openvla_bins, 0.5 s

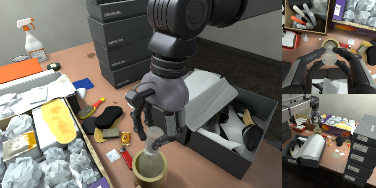R 30 91 365, -10 87 48, -74 -39 55, 17, tips 19 -16 146, 18 17 146, -18 18 146, -18 -16 146. Camera 494, -4 -79 -61

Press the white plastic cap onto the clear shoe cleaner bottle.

128 133 132 128 128 128 3 128 128 128 128 128 128 128 128 128 128 128 128
